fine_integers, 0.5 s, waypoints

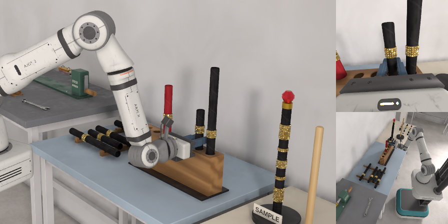R 460 -514 161, 95 -30 0, -30 -95 0, 24. Camera -929 -1235 720, 82 50 -29, 53 -85 3
45986,-51380,16130,20507,-3146,20600,2443

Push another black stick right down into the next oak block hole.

45514,-51215,15916,20509,-3143,20596,3743
